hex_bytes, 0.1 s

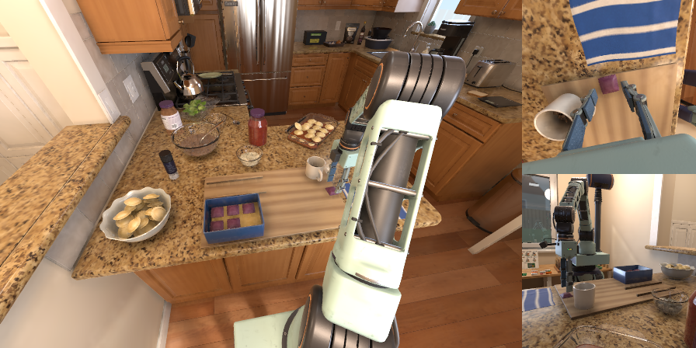R 299 575 559, -1 100 0, 25 0 -97, 56. Base. Camera 1553, 0 68 73, 100 0 0

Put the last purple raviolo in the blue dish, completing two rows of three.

8057F9805800800800986800800800
